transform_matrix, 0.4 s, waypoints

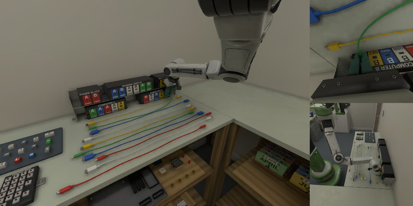R 904 -282 41, 42 0 -91, 0 100 0, 10. Base. Camera 167 245 419, 78 -44 -45, -51 -86 -3
matrix: -0.910 -0.002 0.415 0.904 -0.002 1.000 0.002 -0.282 -0.415 0.001 -0.910 0.041; gripper: 0.010
base: 0.000 0.000 0.000

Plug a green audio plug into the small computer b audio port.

matrix: -0.906 0.006 0.422 0.914 0.005 1.000 -0.002 -0.282 -0.422 0.000 -0.906 0.041; gripper: 0.000
base: 0.000 0.000 0.001
